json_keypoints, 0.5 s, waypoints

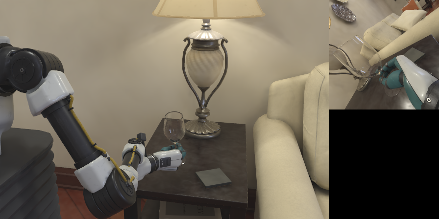R 492 -437 95, 99 0 -12, 0 -100 0, 2, tips 15 38 124, 24 54 125, 6 56 125, -10 43 56, -22 42 51. Camera -635 -636 671, 92 19 -35, 21 -98 0
{"arm": {"points": [373.1, -437.9, 109.3, 492.2, -426.6, 94.7, 492.3, -448.4, 94.6], "thumb": [14.9, 38.3, 124.2], "index": [24.2, 54.1, 125.2], "middle": [6.1, 56.1, 125.1], "ring": [-10.0, 43.3, 55.7], "little": [-21.8, 41.7, 51.2]}}

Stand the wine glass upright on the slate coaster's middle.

{"arm": {"points": [346.1, -524.2, 109.4, 465.2, -513.8, 94.7, 465.2, -534.4, 94.7], "thumb": [17.4, 52.0, 119.2], "index": [22.1, 47.8, 122.9], "middle": [5.7, 49.6, 121.9], "ring": [-10.2, 43.6, 55.5], "little": [-21.3, 41.2, 52.1]}}
